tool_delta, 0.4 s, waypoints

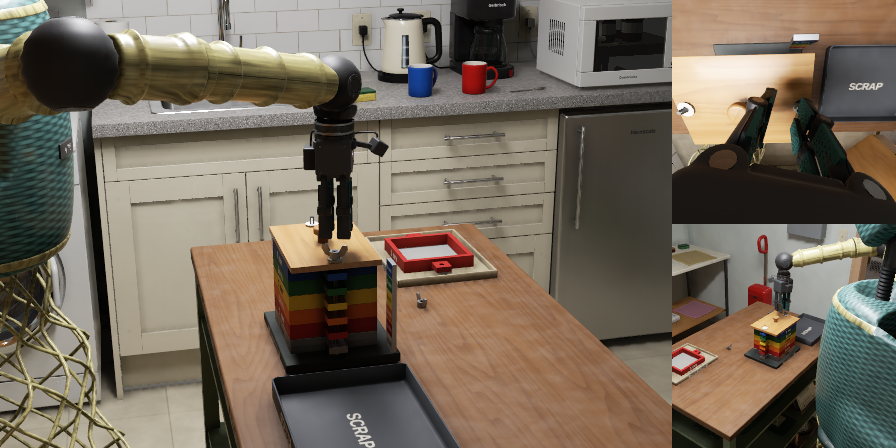R -9 532 1588, 0 100 -1, -9 -1 -100, 30. Base. Camera 771, 0 32 95, 100 2 0

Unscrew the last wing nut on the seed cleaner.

R500499501501500500470 B500500500
